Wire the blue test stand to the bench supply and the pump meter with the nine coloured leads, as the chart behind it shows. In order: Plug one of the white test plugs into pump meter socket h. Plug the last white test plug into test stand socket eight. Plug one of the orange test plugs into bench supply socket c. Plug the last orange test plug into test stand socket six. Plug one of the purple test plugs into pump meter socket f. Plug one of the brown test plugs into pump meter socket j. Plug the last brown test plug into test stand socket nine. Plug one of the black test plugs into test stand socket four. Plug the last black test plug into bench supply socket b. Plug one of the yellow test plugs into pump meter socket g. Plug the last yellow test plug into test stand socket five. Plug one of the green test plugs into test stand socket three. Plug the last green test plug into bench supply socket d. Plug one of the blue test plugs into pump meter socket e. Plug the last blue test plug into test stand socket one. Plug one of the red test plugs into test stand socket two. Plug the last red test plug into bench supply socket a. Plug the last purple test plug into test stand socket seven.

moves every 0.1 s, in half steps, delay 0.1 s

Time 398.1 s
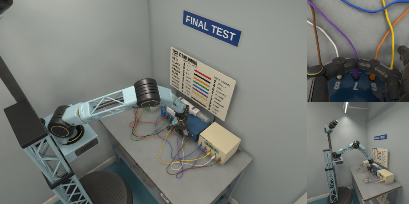C544 R539821496502600501435500576000t500487659i530595676m500507661r470598674e487665438

R508498508504490494500
R510498508506490494500
R510498510506490494500
R510498510506492496500
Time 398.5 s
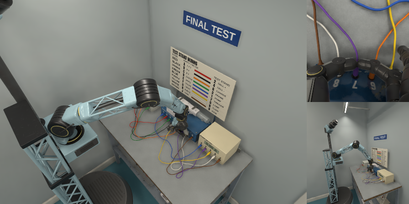C544 R540821497504600504431500572000t500486659i530595676m500508661r470598674e487665437

R512498512504494496500
R512498512
R512498512
R512500512e504512492
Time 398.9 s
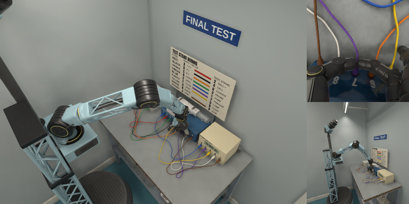C544 R541821498507600506428500570000t500486659i530595676m500508661r470598674e487665436

Rt500503498e504512492
R500500502e500498500
hold
hold
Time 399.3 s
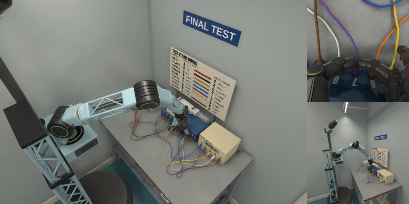C544 R541821498507600506428501570000t500486659i530595676m500508661r470598674e487665436

R502500502500500502500
Rt500502498
hold
R502500502502498500500t500495501m500504503
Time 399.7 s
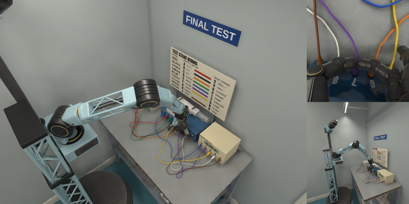C544 R541821498506600506429500570000t500486659i530595676m500508661r470598674e487664436

Rt500494503
Rt500492504
Rt500492504m500505502
Rt500492504m500505502r500499501
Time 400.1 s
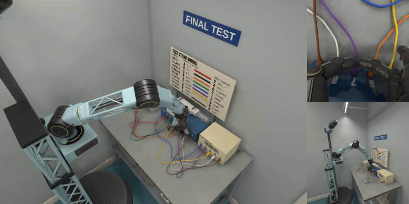C544 R541821498506600506428500570005t500483660i530595676m500511664r470597675e487664436

Rt500492504m500505502r500498501
Rt500492504m500505502r500499501
Rt500492504m500505502r500502499
Rt500492504m500505502
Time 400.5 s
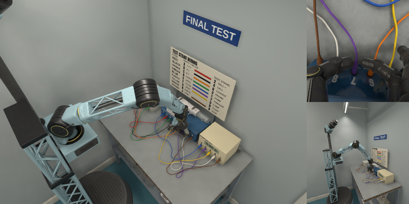C544 R541820498507600506428501570015t500478663i530595676m500516666r470596676e487664436

Rt500493503m500505502r500503499
Rt500494502m500505502r500503499
Rt500496500m500505502r500504498
Rt500497500m500505502r500505497
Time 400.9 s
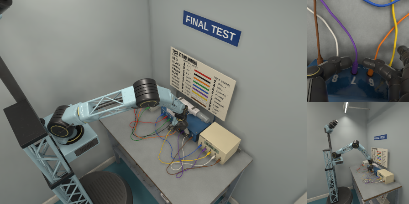C544 R541820498507600506428501570020t500476664i530595676m500519667r470597675e487664436

R500498496t500497500m500505502
R496482492500500502500t500497500m500505502r500505497
R494474492m500505502r500504498
Rm500505501r500502499
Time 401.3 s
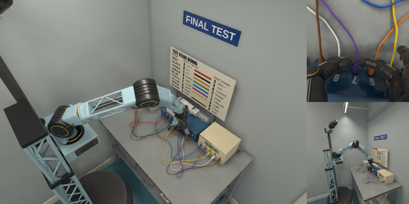C544 R541819497507600506428500570026t500475663i530595676m500524669r470600674e486663435

R498496498m500505501r500499501
Rt500499501m500505502
Rm500503501r500498501
R498492500t500504495i500529481m500509496r500524484
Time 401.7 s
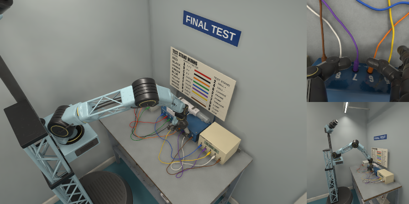C544 R541817497506600506428500570033t500474663i530595676m500529670r470601673e486661434

R500480500m500505490
R498458498i500523484m500500491
R496432494m500494494
R488422488500500502500m500491498
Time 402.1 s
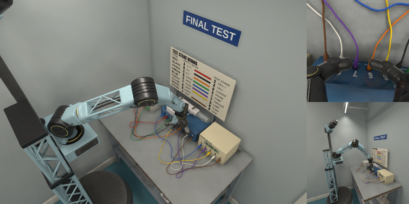C544 R541812497506600506428500569033t500477658i530622659m500534662r470623659e484658433

R475436479498500504500m500490499
R463452469496500504500m500495499
R455460463494500506500m500495500
R455448463t500499499i500499501m500498499r500499501
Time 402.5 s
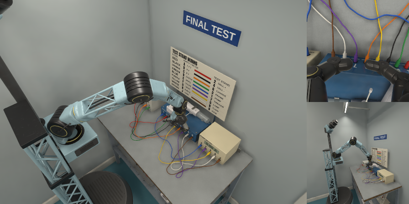C544 R536799493505600505428500570023t500477658i530625657m500524660r470624657e478647429

R459428465496500504500t500498500i500499500m500499500r500501500
R465408469496500504500e449438462
R471398475t500501499i500499501m500497499r500498502e445440462
R475398479498500506500t500501500i500501499m500500501r500499500
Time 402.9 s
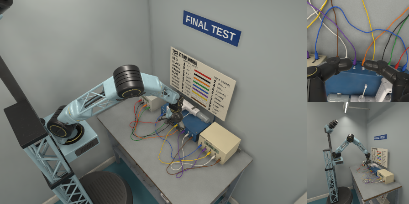C544 R527785485503600502428500569023t500476658i530623658m500522660r470625656e469635423

R479396481i500501500m500499500
R479402483498500504500t500502500i500497503m500497499r500499500
R482416485t500500501i500501500m500499500r500505496
R488436488498500504500r500505496
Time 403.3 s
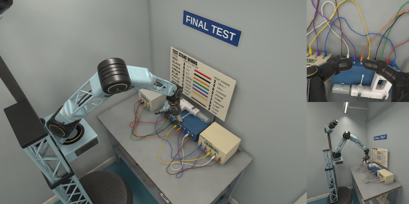C544 R522764481501600501428500569020t500477657i530625657m500520660r470619662e456623418

R492456494i500502498m500501501
R496476494498500502500r500503497
R498490498
hold
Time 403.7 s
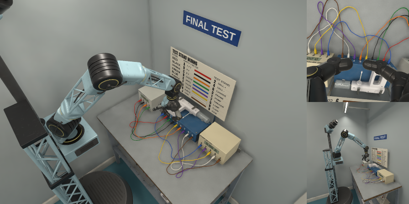C544 R520754479500600500428500569020t500477658i530625657m500520660r470624658e450617416

R502500502
hold
hold
hold
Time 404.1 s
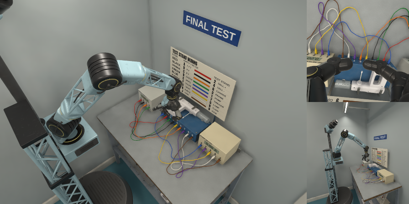C544 R520754479500600500428500569020t500477658i530625657m500520660r470624657e450617417

hold
hold
hold
hold
